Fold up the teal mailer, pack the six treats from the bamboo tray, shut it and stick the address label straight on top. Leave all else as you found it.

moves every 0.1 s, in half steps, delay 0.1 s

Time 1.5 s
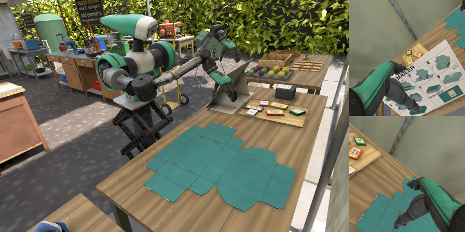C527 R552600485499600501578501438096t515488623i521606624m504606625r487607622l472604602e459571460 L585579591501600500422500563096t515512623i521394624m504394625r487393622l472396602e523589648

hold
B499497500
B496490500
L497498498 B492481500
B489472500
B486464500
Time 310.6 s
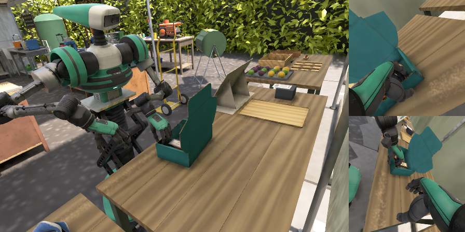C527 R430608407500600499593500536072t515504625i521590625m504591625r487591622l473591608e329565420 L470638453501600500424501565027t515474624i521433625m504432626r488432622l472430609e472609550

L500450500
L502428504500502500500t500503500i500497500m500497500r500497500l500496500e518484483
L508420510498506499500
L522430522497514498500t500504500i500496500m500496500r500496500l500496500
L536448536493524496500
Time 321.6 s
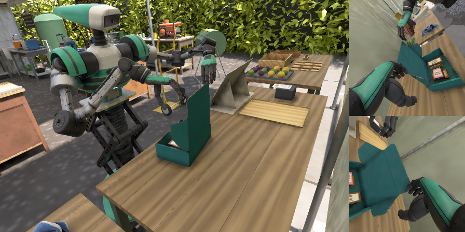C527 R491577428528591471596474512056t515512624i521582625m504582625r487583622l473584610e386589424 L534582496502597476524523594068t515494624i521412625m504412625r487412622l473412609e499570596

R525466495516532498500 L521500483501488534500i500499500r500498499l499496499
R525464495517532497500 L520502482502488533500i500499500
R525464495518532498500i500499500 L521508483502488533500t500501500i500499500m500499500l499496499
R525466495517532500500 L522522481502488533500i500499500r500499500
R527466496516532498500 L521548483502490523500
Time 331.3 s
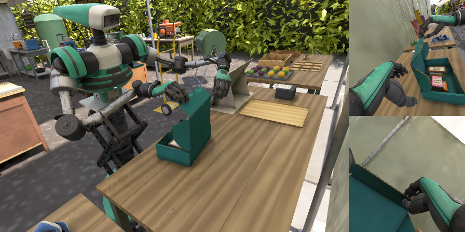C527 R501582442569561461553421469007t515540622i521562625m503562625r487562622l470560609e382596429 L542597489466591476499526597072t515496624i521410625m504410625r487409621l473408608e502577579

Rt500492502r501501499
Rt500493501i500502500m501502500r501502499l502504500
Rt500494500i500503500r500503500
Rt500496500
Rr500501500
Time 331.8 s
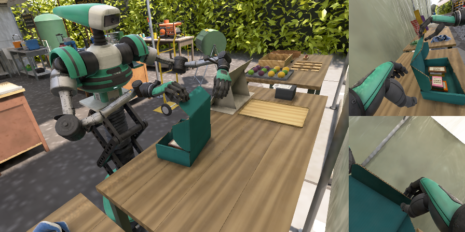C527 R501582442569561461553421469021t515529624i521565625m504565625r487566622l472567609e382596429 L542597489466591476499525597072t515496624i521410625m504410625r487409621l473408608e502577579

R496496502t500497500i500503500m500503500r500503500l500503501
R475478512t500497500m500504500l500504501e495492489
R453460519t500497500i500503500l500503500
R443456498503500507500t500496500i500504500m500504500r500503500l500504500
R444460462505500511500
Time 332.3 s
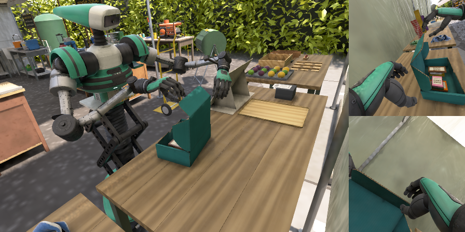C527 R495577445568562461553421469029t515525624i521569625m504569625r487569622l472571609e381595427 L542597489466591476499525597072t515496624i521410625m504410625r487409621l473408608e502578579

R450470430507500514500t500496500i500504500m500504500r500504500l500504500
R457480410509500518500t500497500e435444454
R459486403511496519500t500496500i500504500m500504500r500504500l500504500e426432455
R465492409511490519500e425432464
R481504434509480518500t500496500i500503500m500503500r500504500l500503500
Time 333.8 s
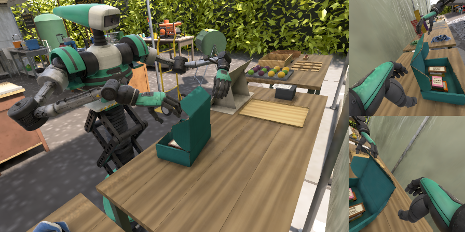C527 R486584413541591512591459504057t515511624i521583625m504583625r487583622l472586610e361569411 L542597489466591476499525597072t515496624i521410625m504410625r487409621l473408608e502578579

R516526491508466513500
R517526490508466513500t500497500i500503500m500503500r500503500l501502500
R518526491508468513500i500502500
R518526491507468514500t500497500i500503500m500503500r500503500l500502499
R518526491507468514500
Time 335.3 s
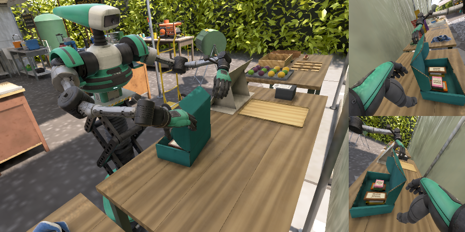C527 R495598410503591540585476547072t515504624i521590625m504590625r487591622l473591609e404565420 L542598488464590475495525597073t515497624i521409625m504410625r487409621l473408608e502578579

R529518525516516516500 L487516484504478522500i500501500
R527522535512512511500t500503500i500497500m500497500r501498500l500499500 L483518479504480519500t500497500i500503500m500503500r500503500l500502501e494506508
R518526541508508503500t500505500m500499500r500497500 L476522472501488513500t500494500m500502500
R511524544506506499500t501516499i500493500m500496500r500496500l500499500 L469522467498494503500t501484500i500507500m500504500r500505500l500504501
R506520538507510497500t500502500i500497500 L467522466494494501500t500497500i500504500m500504500
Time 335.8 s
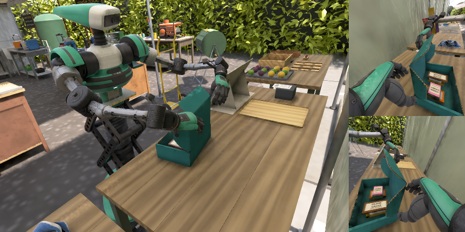C527 R501604419500587549591479537065t515508625i521587625m504588625r487588622l474586610e408567424 L537602482455585472479521596066t515493624i521412625m504412625r487412621l473410609e500580580

R500514532511516495500t500507500i500495500m500496500r500496500l499500499 L469520472493490503500t500491500i500506500m500504500r500504500l500504500
R493508522515524496500t500496500i500499500l499501499e439540480 L474514485489482505500t500503500i500502500m500502500l500501500
R488504518518528495500t500499500i500498500m500498501l499505499 L477506499486474507500t500497500i500502500r500504500l500503500
R484504520515528488500t500502500r500498500l499501498 L475504505482472505500t501490499i500506500m500503500
R481506521512528482500t501509499i500496500m500498500r500497500l499499498 L473504508478472500500t501482498i500509500m500505500r500503500l500503500
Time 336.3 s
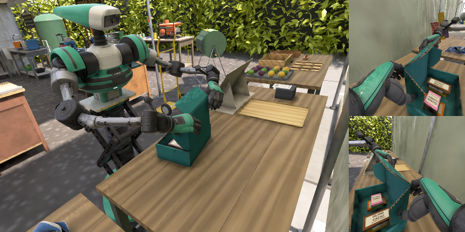C527 R500606426514580558595472516056t514512624i521582625m504583625r487583622l473585610e395578420 L530606477458580457463528589055t514486624i521418625m504416625r487417621l473416610e496585586

R478508522510526478500t502519497i500491499m500496499 L472506510476476496500t502477495i500512498m500508499
R477508520508522474500t502521497i500489499m500494499r500495500l500496500 L470508509475480490500t501508501i500498500m500501501
R475512519500510471500t501494501i500502500m500499500r500499500l500501500 L469514510476490482500t501516502i500495500m500499501
R473518518491500470500t501486502r500501500l500501500 L468518515478500475500t501520502i500493501
R471522519485496468500t501483501i501505500 L470520516480504472500t501512500i500498500
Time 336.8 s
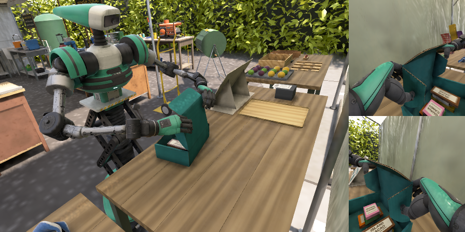C527 R494609431544571555585448499048t514517624i520580625m504579625r487580622l473582609e372591422 L522609480475570433455553572053t515488625i521419626m504420626r487419621l473417610e483591603

R471522519485494468500t501490500 L470520516481506471500t501507499e441544509
R471522519485492468500t501494499l500501500 L470522516481506471500t501501500m500501500r500501500l500501500
R472522517484492467500t501500500i500500501r500499500l500499500 L473522515482506469500t501486499i500506499m500504499r500505500l500505500
R473528515484494467500t501511500i500495500m500498500r500495500l500495500 L474528514482506469500t501472497i500512499m500507499
R477532513484494467500t501522498i500490499m500496499 L477530513482506469500t502465493i500517498m500508498
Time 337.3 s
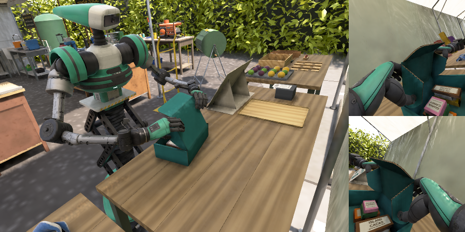C527 R487614435562563547566426512057t515510624i521583626m504580625r487579622l472581609e364602433 L515614484491562422477575562045t515482624i521420625m504424625r487423621l473422609e464605602

R479534513484492467500t502529495i499485498m500494499e495534540 L478532512482506469500t502482497i500511499m500503499
R481530511485492473500t501516497i500491499m500497499e498524532 L481530511483506472500t501495500i500511499m500506500r500505500l499505500
R487514501488494489500t500495501i500501500m500501500r500501500l500501500 L487520505490506483500t500504502i500508499r500509500l499509500
R493498493492496504500t500488503i501501501m500499501r500497500l500497500 L496508499497504493500t499505502r500509500l500509500
R493486486493496510500t500490502i500502501m500500501r500498500l500498500 Lt499504501m500502500r500507500l500507500
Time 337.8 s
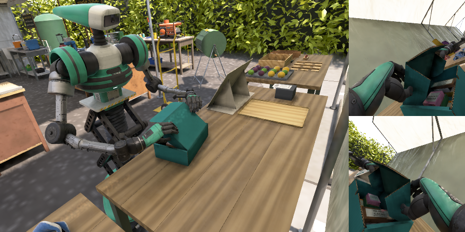C527 R483619436570558543552419525040t515522624i521577625m504576624r487576622l472577609e362606438 L511619486499554416495584554025t515471623i521429625m504432624r487432621l472430610e453612596

R487482479495498511500r500498500l500498500 Lt499503501i500504500
R474472470494498508500t500496500i500502500m500503500r500503500l500503500 Lt500503501i500503500m500500501
R466460465496500507500t500492500i500507500m500509500r500511500l500509500
R479434471t500488500i500512500m500513500r500515500l501512500 Lt501502501i500502500
R496410481t500499500i500500499m500502500r500503500l500504500e493464464 Lt501502500
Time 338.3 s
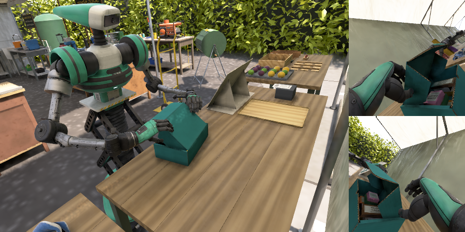C527 R477609429565564541558424528059t515510625i521585626m504583625r487584622l472585609e357600431 L512619486499554416495584554029t514475624i521429625m504433625r487436621l472434610e453612596

R507404493501504506500t500497500i500501499m500502500r500502500l500504500
R511416502498510513500t500497500i500502500m500503500r500503500l500504499
R510446517498516521500t500494500i500506500m500506500r500506500l500505499
R508474527498520525500t500498500i500502500m500502500r500502500l500501500 Lt501501500
R508490532499524526500t500497500i500503500m500503500r500503500l500502499 Li500502500
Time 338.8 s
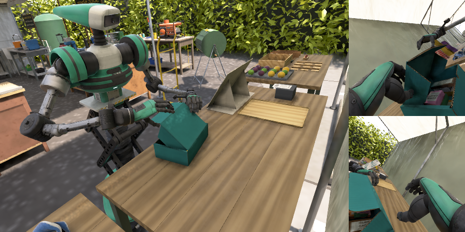C527 R479592430560572535569432524068t515506625i521588625m504588625r487589622l472591609e355589422 L512619486499554416495584554031t514476624i521429626m504433625r487436621l472434610e453612596

R509492533499524526500l500502499
R509492533499522526500
R509492533498524528500t500498500i500501500m500502500
R509494533498524528500m500501500e532476485 Lm500499500
R510492531499524526500i500501500m500501500r500501500e542492492
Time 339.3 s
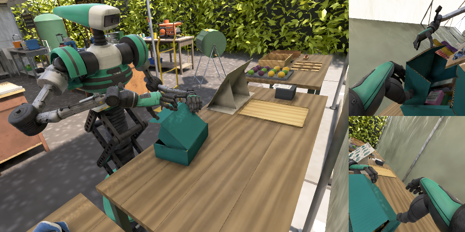C527 R481590439545586523588452508074t515503625i521591625m504591625r487591622l473590609e355576415 L512619486499554416495584554031t514477624i521429626m504433625r487436621l472434610e453612596

R512492529498524528500e553502497
R510494531498524528500t500499500i500501500m500501500l499504498
R510494531497524527500r500501499
R510494531498524528500i500501500m500501500l499505498
R512492532498524528500r500501500
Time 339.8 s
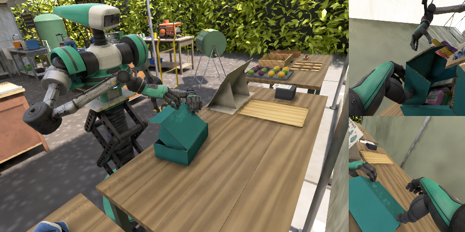C527 R483589447525596514596476488076t515502625i521592625m504592625r487592622l473590609e370576413 L512619486499554416495584554032t514477624i521429626m504432625r487436621l472434610e453612596

R513494531498524528500t500499500i500501500m500501500r500501500
R513494531497524527500
R510494531498522528500t500499500i500501500m500501500r500501500
R510494531498522528500
R512498532498522528500t500499500i500501500m500501500l500504498
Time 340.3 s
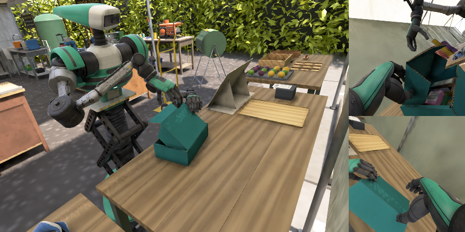C527 R486588455502600510594502466078t515500625i521593626m504593625r487594621l473592608e392572417 L512619486499554416495584554032t514477624i521429626m504432625r487436621l472434610e453612596

R514512533497522527500
R514530536496520524500
R515560534497512515500
R516578530
R509556516
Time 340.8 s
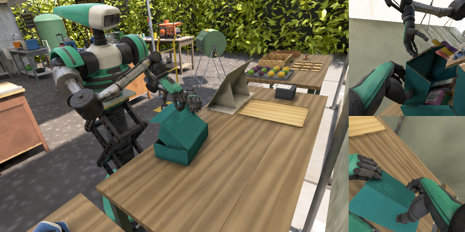C527 R489597465483598509585519451080t515500625i521594626m504594625r487594622l473592608e408571425 L512620486499554416495584554032t514477624i521428626m504432625r487436621l472434610e453612596

R502520504
hold
hold
R493504503t500502500i500498500m500498500r500498500l499502500e496498495
R489510505500498500500t501504500r500495500l499499500e493500493
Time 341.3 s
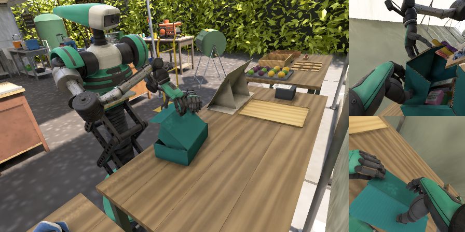C527 R490602466484598509586519452080t515500625i521594626m504594625r487594622l473592608e408574427 L512619486499554416495584554032t514477624i521428626m504432625r487436621l472434610e453612596

R487514505t501518501i499491501m500495500r500496500
R487514505500498500500t500502500i500496500r500496500l500497501
R487514505500498500500t500501499i500497499m500495500r500497500
R488512504501498498500t500499499i500501499m500499500 L497500501i500501500
R493508503t501514499i500495500m500496500 L494498506506498502500t501500500
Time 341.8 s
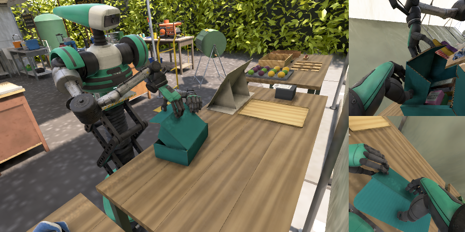C527 R486606468484598508587518453065t515508624i521587625m504588625r487587622l473589609e405576426 L512620486499554416495584554032t514477624i521428626m504432625r487436621l472434610e453612596

R497502501t500499500i500499500m500499500 L489492512512498501500t500501500i500499500r500499500l500499500
L490486522512498501500t500501500i500499500m500498500r500498500l500498500
Rt499493500 L494484530512500501500t500499500i500501500m500499500r500499500l500499500
Rt500497500 L500482539512500501500t500501500i500500499m500499500r500499500l500499500
L510482543511500502500t500503500i500499500m500498500r500498500l500498500e513466542
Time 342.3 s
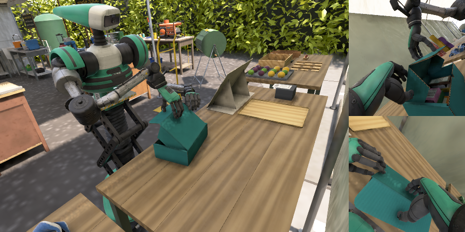C527 R486607468484598509587518453065t515507624i521586625m504586625r487587622l473589609e405576425 L510617493500563422494577563035t514478624i521426626m504431625r487434621l472433610e454606607

L526494522518498502500t500509500i500492499m500490500r500489500l500489500e543460533
Rt500501500 L544508496528494505500t501503500i500498500m500495500r500491500l500491500
L551516481533492505500t501506501i500496500m500493500r500489500l500489499
L552516477533492505500t501509500i500493500m500491500r500488500l500489500
L552518477534494503500t501513500i500488500m500487500r500486500l500487499
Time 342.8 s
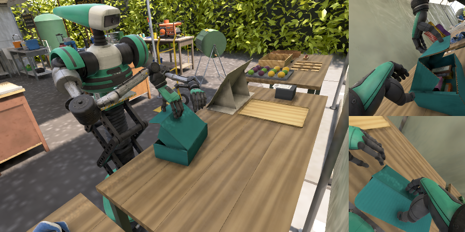C527 R486607468484598509587518453065t515507624i521586625m504586625r487587622l473589609e405576425 L521619493500580440487559579053t515487625i521419626m504420625r487420622l472417609e473593611

L552518477534492503500t500499500i500500499m500499500r500499500l500500499
L553518475534492503500t500501500i500499500m500499500r500499500l500499500
L553520475534492503500t500503500i500497500m500497500r500497500l500497500
L546526471534492503500t500507500i500493500m500493500r500493500l500494499
L535538466529492503500l500496499
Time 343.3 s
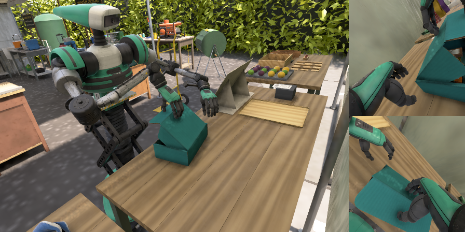C527 R486607468484598509587518453065t515507624i521586625m504586625r487587622l473589609e405576425 L534625489500594465480534592066t515494624i521412626m504413626r487412622l472410609e487587602

L504556462518496502500
L477568463507498500500
L477548477
L490516491
hold
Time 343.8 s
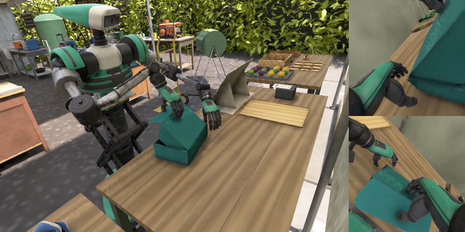C527 R486607468484598509587518453065t515507624i521586625m504586625r487587622l473589609e405576425 L533638481500597477477523595073t515497624i521409625m504409626r487409622l472407608e489593589

hold
Rt500501500
hold
R499502502498498499500 L495500504
R497502501497496498500 L488502507
R497502501 L484502509
Rt500501500 L483502510500498500500
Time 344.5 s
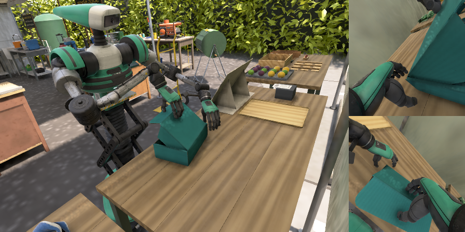C527 R486607468485599507587517455064t515507624i521586625m504586625r487587622l473589609e405576425 L532638481500597477477523595073t515497624i521409625m504409626r487409622l472407608e489593590

R498500499501500498500 L483502510
L484502509
R497504501496500492500t500501500i500499500m500499500r500498500l500498500 L487502508
R496512502489500481500
R493516503484500470500t500502500i500498500r500498500l500498500
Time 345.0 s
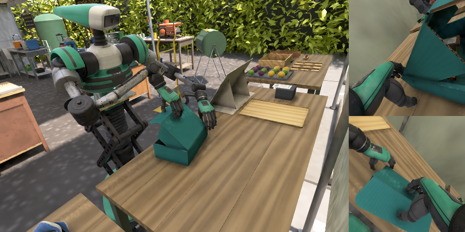C527 R486607468487599506588514455064t515508624i521586625m504586625r487587622l473588609e404577425 L528639484500597476476523594073t515497624i521409625m504409626r487409622l472407608e487592594

R491516503484500467500t500510500i500495500m500498500
R491518506484498467500t500518499i500491500m500495500r500498500l500498500
R492520504484498467500t501528496i500486499m500492499 Li500502501
R493522503484500467500t501517497i500491499m500495499r500493500l500494500
R493522503484500467500t500506499m500495500r500492500l500493500e473514497 Li501502500
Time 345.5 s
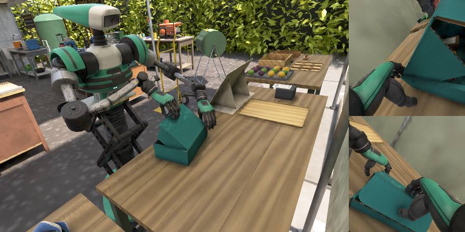C527 R484612469519598490587478456042t515523624i521579625m504580625r487584622l473585609e394582422 L528639484500597477476523594074t515497624i520408626m504409626r487409622l472407608e487592594

R495524504484500467500t500499500i500498500m500499500r500498500l500498500
R496522502484500467500t500497501i500502501m500502501r500505500l500505500 Li501502500
R497524501485500468500m500503500l500505500 Li501502500
R497522501484500467500i500502500m500501500r500503500l500502500
R498524499484500467500t501503500i500498500m500497500r500497500l500497500 Li501503500
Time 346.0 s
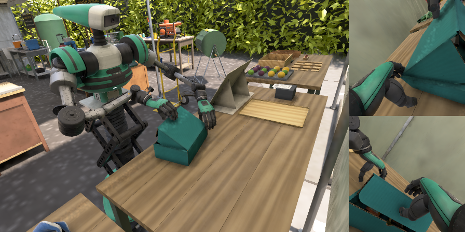C527 R484616469544587477577450460046t515518624i521579626m504580625r487583622l473584609e389586423 L528639484500597477476523594074t515497624i521409625m504409626r487409622l472407608e487592594

R498526499485500466500t501504500r500495500l500496500
R499526502485498468500t502505500r500495500e491516510
R498528503486498474500l500498500e498514511
R496528502490500479500t504504500 Li502502501
R493530503492500483500t504504500
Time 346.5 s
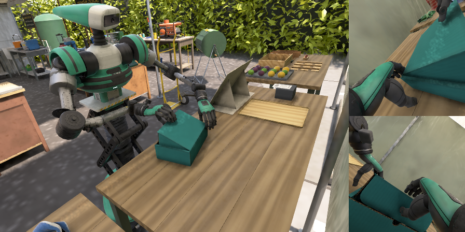C527 R483622469567566466559425470041t513521624i521577626m504577625r487578622l473580609e385592426 L528639484500597477476523594073t515497624i520410625m504409626r487409622l472407608e487592594

R496522502493500486500
hold
R503504499t502501500
hold
Ri500500499
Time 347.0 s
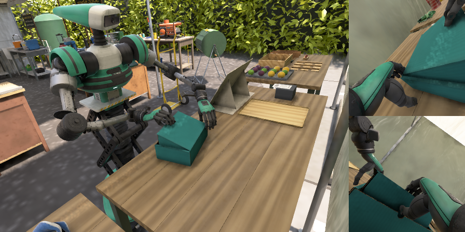C527 R482626470571560463553420473040t515523624i521577626m504577625r487578622l473580609e384594428 L528639484500597476476523594073t515497624i521410626m504409626r487409622l472407608e487592594

R504500498500500500500t503500500
R501502496501500503500t503496500i500503499m500502499r500503500l500503500
R499504494502498504500t503498500i500501500m500500499r500501500l500501500
R497504493504496505500t502493500i500505500m500505499r500505500l500505500
R496504492503496507500t500497500i500500501m500501500r500501500l500501500
R495506489503498507500t499490500i500505500m500506500r500506500l500506500
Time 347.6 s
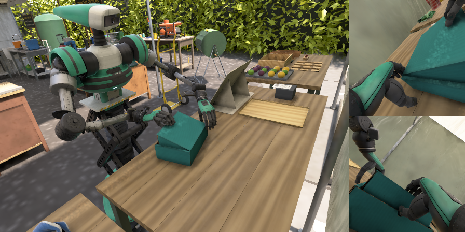C527 R481627469570563466557422473048t518518624i521581625m504580624r487581622l472584609e382593426 L528639484500597476476523594073t515497624i521409626m504409626r487409622l472407608e487592594

R494506491504498508500t498493501i500501500m500501501r500501500l500501500 Li502501500
R493506496507498514500t498487500i500506500m500506501r500506500l500505500
R491508499510500524500t498494500i500502500m500502501r500501500l500500499e498486489
R488512504513500531500t498490500i500507500m500507500r500506500l501502500e502486489
R488512504514500533500t499498500i499503500m500504500r500503500l500503499e502486489
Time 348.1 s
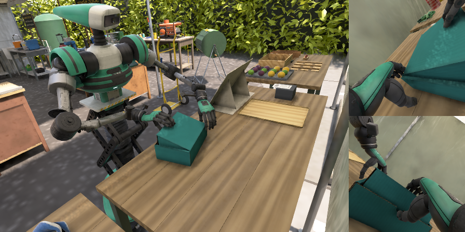C527 R479629469560575472568433468067t516506624i521588625m504588625r487586622l472587609e381590423 L528639484500597476476523594073t515497624i522410626m504409626r487409622l472407608e487592594

R489516502514500533500t500497500i499505500m500505500r500504500l500505499
R492520502515500532500t500499500 Li500500499
R494522501514500529500
R497522501513500528500i500499500
R499514502508500517500m500498500
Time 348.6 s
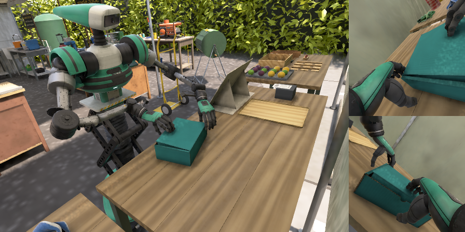C527 R475634470539591482582457462077t515503624i521594625m504594625r487591622l472592608e381588422 L528639484500597477476523594073t515497624i522410625m504409626r487409622l472407608e487592594

Ri500497500m500497500 Li500500501
Rm500496500
Li499500501
R498496499m500495500 L502496501500498500500
R494462494501500503500i501499500m500495500e499480487 L513480509500494500500
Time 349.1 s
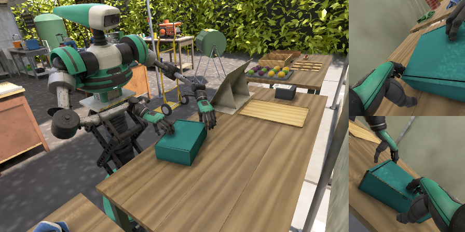C527 R475635470532594485585465461076t515502624i520592625m504594625r487591622l472593608e382588422 L528639484500597476476523594074t515497624i521409626m504409626r487409622l472407608e487592594

R488424482501496503500t500502500i501498500r500499500l500499500e492460473 L525458520500492500500
R472428455503492507500e456444458 L522434532498492499500t500496500i500501500m500501500
R457458425504488512500t500503500i500498500m500499500r500498500l500499500e416434453 L508418542494494501500t500499500i500500499r500501500l500502501
R451474409503486514500l500498501e394426460 L489426553484494502500t500496500i500501500r500502500
R447484407504486515500t500502500i500498500m500498500r500498500e391428475 L474448560474492502500t501486500i500506500m500505499r500503500l500503501
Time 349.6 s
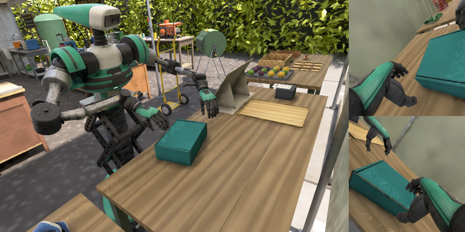C527 R468622458526596489590472466070t515505624i521589625m504589625r487589622l473591608e373576414 L532623492502596473470526592071t515495624i521410625m504410626r487409622l472408608e489585601

R450488416505488513500t500505500i500496500e402434487 L468470555470492502500t500499500i500501500m500500499r500503500
R455490424504488512500t500501500i500499500 L468486548472492503500t500491500i500507500m500504500e485402565
R461490433502488511500t500502500i500498500r500498500l500499500 L473492537476492503500t499504500i500501500m500502501r500502500l500502500e493408543
R468492447502490508500t499500500m500498500l500501500 L478496526481494504500r500502500e481462528
R470494458503492507500i500499500l500499500 L481496521484496502500e459522525
